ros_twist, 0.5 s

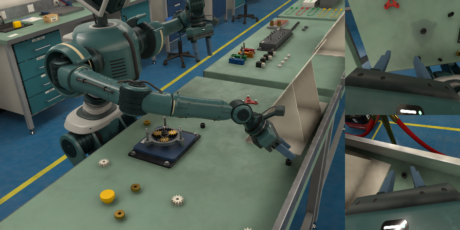R 733 -30 49, 63 36 -69, 51 -86 1, 42. L 271 324 190, 19 -7 -98, -35 -94 0, 61. Base. Camera 929 -966 669, -48 74 -46, 85 51 -6

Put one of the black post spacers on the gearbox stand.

right_twist: {linear: {x: -0.005, y: -0.003, z: -0.057}, angular: {x: 0.00, y: 0.00, z: 0.00}}
right_gripper: {position: 0.027}
left_twist: {linear: {x: 0.000, y: 0.000, z: 0.000}, angular: {x: 0.00, y: 0.00, z: 0.00}}
left_gripper: {position: 0.061}
cmd_vel: {linear: {x: 0.000, y: 0.000}, angular: {z: 0.000}}
